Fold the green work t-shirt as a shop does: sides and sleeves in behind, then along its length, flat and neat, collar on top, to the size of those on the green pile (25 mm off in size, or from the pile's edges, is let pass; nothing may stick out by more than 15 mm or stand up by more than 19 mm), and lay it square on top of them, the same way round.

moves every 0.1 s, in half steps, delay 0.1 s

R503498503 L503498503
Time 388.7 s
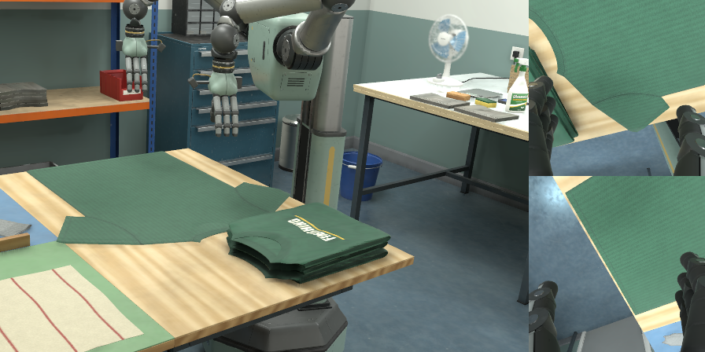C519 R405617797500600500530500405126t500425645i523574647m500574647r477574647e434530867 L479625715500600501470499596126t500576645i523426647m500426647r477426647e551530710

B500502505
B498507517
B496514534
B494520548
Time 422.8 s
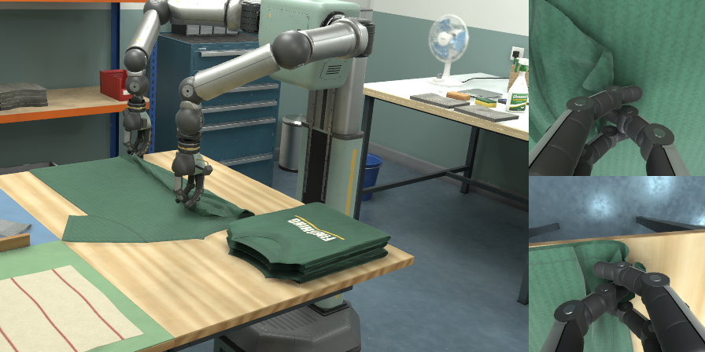C519 R405680810500600500578500563000t500505640i523486639m500519650r477488641e413568871 L459678701500600500422500438000t500493640i523515639m500481651r477514639e523567696

hold
R503496503
R507490504501500499500t500519486m500467486
R510486507t500518487
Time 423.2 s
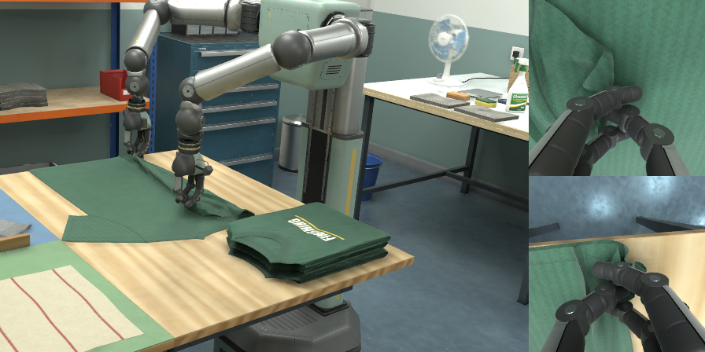C519 R406679810500600500578500563000t500506640i523486639m500519651r477488641e413568872 L459678701500600500422500438000t500494640i523515639m500481651r477514639e524567696

R513484510503502497500
R514482511504502496500
R517482511503500494500
R517482511503500494500
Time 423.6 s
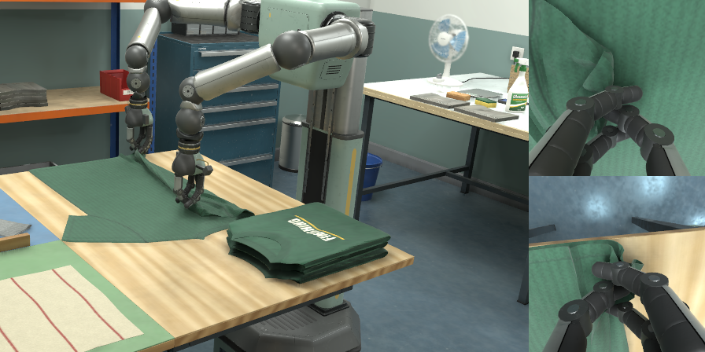C519 R408676812502600502578497562000t500506640i523486639m500519651r477488641e414566873 L459678701500600500422500438000t500493640i523515639m500481651r477514639e524567696

R516484513506500494500
R516488513507500493500
R516490513507500490500
R517490514510500487500
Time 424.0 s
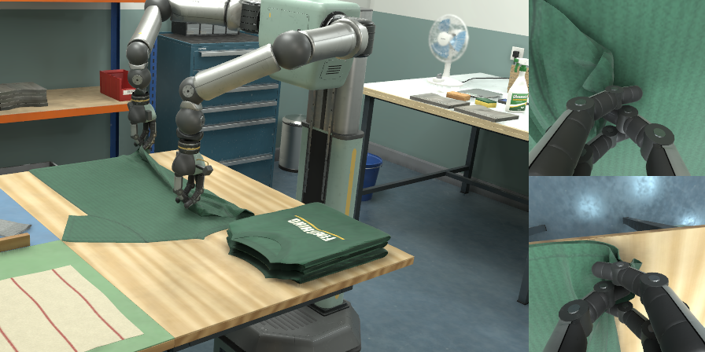C519 R411673815507600506578491562000t500506641i523486639m500520651r477488641e414565874 L459678701500600500422500438000t500493640i523515639m500481651r477514639e524567696

R516492513510500487500
R511496509510500487500
R504496504511500486500r500496497
R497498497513500484500
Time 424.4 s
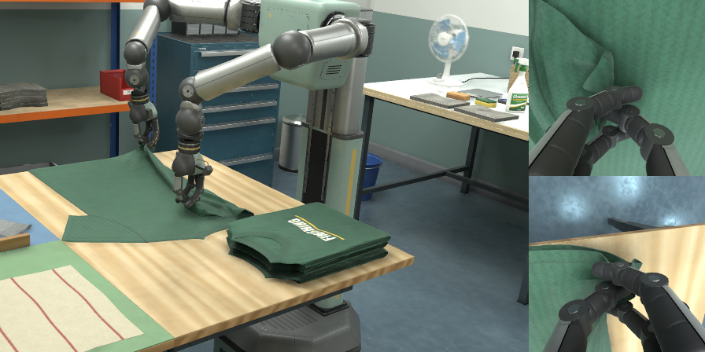C519 R414672817516598513576479561000t500507640i523486639m500520651r477488641e413565871 L459678701500600500422500438000t500494640i523515639m500481651r477514639e524567696

R490500490513502484500e497500435
R482500484514502486500e497494418
R479498482513500487500e502494414
R482500482510500487500e505502419
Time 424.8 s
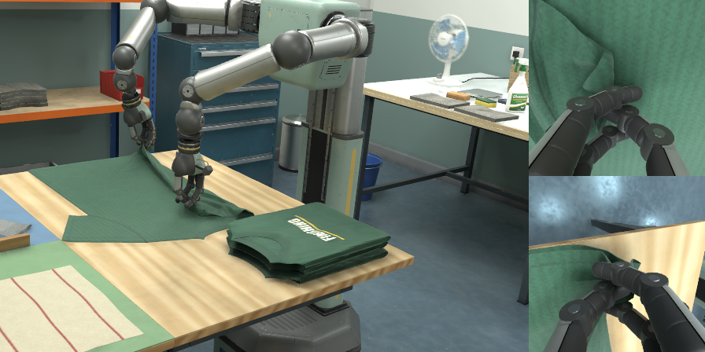C519 R412672816528593522573464558000t500506640i523486639m500520651r477488640e412564858 L459678701500600500422500438000t500493640i523515639m500481651r477514639e524567696

R485502484507500490500e507504428
R486508489507500493500e509510432
R486512489507500493500e517518432
R487514490507500493500
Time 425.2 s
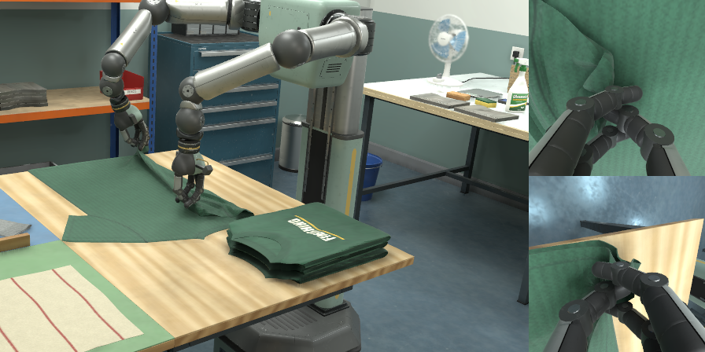C519 R407673812536589528570455555000t500507640i523486639m500520651r477488640e414565843 L459678701500600500422500438000t500493640i523515639m500481651r477514639e523567696

R489512489506500494500
R493516493504500496500
R496514496503500497500
R497508497r500497498
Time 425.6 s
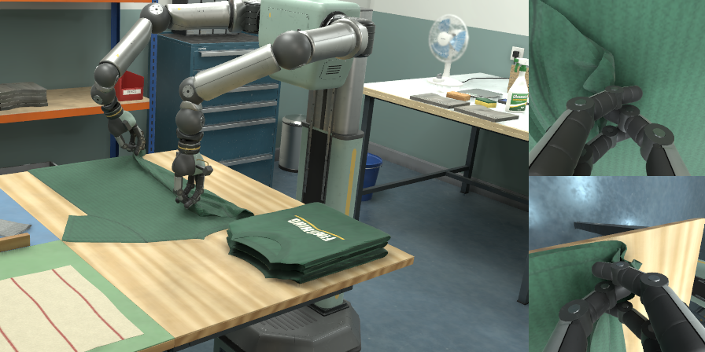C519 R405677810540586532567449553000t500507640i523486639m500520651r477488640e417570831 L459678701500600500422500438000t500494640i523515639m500481651r477514639e524567696

hold
R501500501500500500500
hold
hold
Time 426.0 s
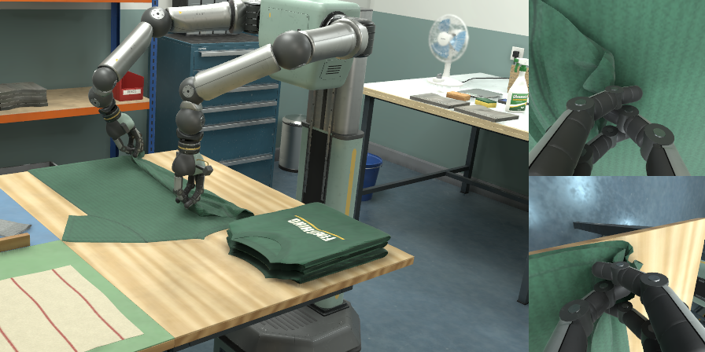C519 R404678809541585533567448553000t500506640i523486639m500520651r477488640e418572828 L459678701500600500422500438000t500493640i523515639m500481651r477514639e524567696

hold
hold
hold
R504498504
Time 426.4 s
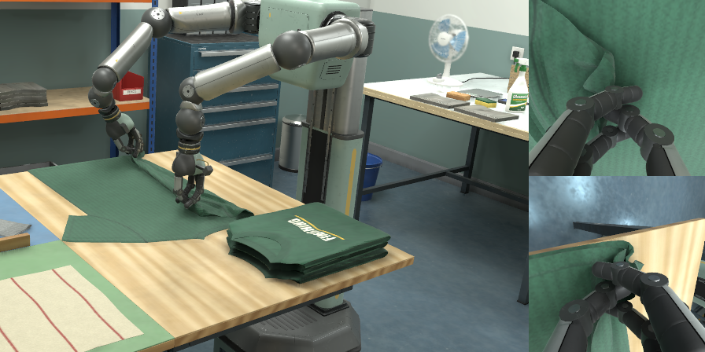C519 R404678809541585533567448553000t500507640i523486639m500520651r477488640e418572828 L459678701500600500422500438000t500494640i523515639m500481651r477514639e524567696

hold
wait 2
Rt500516489i500502501m500468487r500499499 Lt500484488i500498501m500530487r500498501
Rt500500498i500515505m500481491r500513503 Lt500498496i500484505m500518492r500485505
Rt500479504i500528507m500497495r500525505 Lt500523505i500468507m500502495r500471507
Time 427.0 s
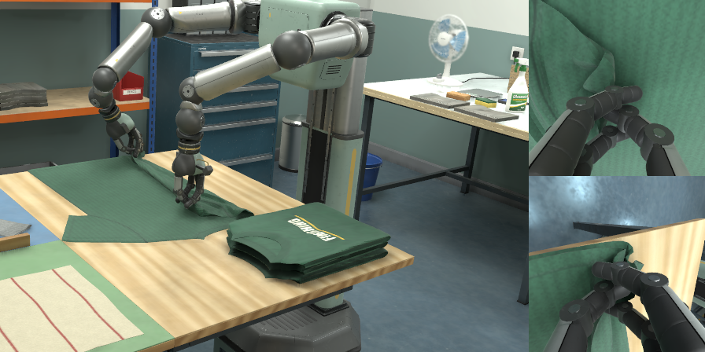C519 R404678809541585533567448553000t500506640i523486639m500520651r477488640e418572829 L459678701500600500422500438000t500493640i523515639m500481651r477514639e524567696

Rt500471506i500532507m500504496r500528506 Lt500534506i500465507m500495496r500468507
Rt500466506i500523504m500506497r500521504 Lt500531505i500474504m500493496r500478504
Rt500463506i500495500m500491498r500497501 Lt500523501m500491498r500484502
Rt500469503i500481496m500481495r500484496 Lt500508498i500494500r500489500
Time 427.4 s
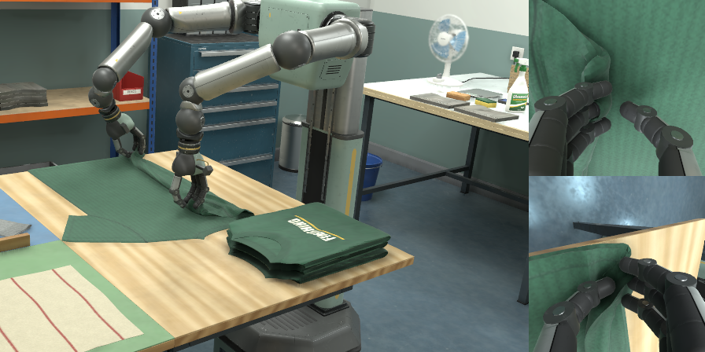C519 R404678809541585533567448553019t500484646i523515646m500521647r477514646e418572829 L459678701500600500422500438021t500518646i523482646m500479647r477485646e524567696

Rt500499498i500470492m500465492r500471492 Lt500502499i500497500m500497499r500491500
Rt500510493i500480495m500475495r500480495 Lr500494500
Rt500504495i500492499m500488499r500492499 Lr500496500
Rt500496497i500503503m500500502r500502503 Lm500501500
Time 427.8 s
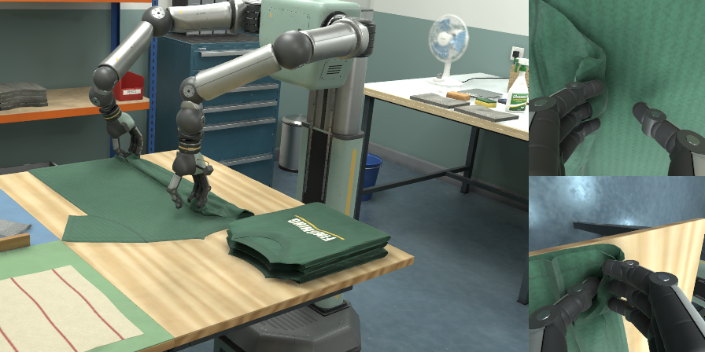C519 R404678809541585533567448553002t500474646i523492641m500494642r477492641e418572829 L459678701500600500422500438036t500526645i523477647m500473645r477474646e524567696

Rt500491500i500506504m500503502r500505504 Lm500502501
Rt500490501i500506503m500503502r500505503 Lm500503501r500500501
R503496503499500501500t500490501i500504502m500504502r500504502 L503498500m500504501
R500498500497500503500t500491501i500503501r500503501 L500500497r500501501
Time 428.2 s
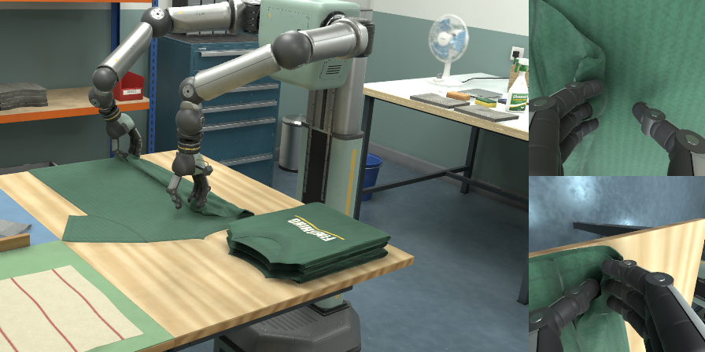C519 R404678809541585533567448553007t500471644i523495645m500495644r477495645e418572829 L459678701500600500422500438035t500526645i523477647m500473646r477473646e524567696

R499500499494500506500t500491501i500503501r500503501 L497502497m500504500r500501500
R497502497491500508500m500502501 L496504496r500501500
R494502497491500511500t500492501 L496504493r500501500
R494502497490500513500t500492501 L496502493r500501500
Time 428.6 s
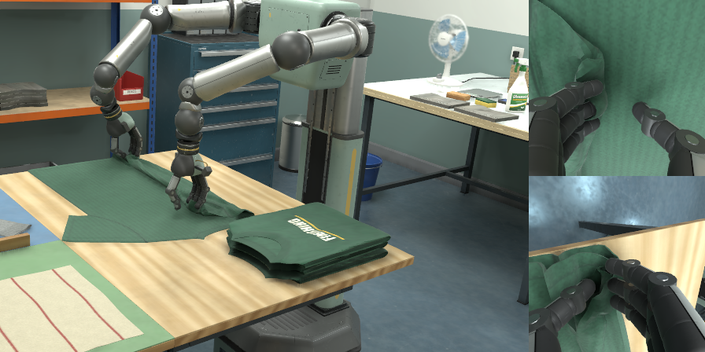C519 R403678809537588530569453555013t500467644i523498646m500498646r477498646e416570833 L458679700500600500422500438033t500526645i523477647m500476647r477475647e523568696

R493502496490500513500r500501500 L493502493r500501500
R492502494489500511500 L492502491497500500500
R490502493489500511500 L490502490
R490502493490500513500m500501500 L490500490
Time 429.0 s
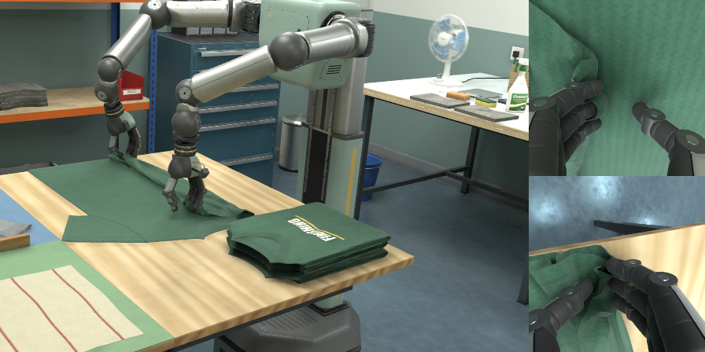C519 R401678807529593523573463558017t500464644i523499646m500499646r477499646e414567841 L456679698500600500422500438032t500526645i523477647m500476647r477476647e521569698

R492502491490500513500 L489500489500500500500
R490502490490500513500 L487500487m500502499
R487502490490500513500t500496500 L486500486
R486502491490500513500 L486500486
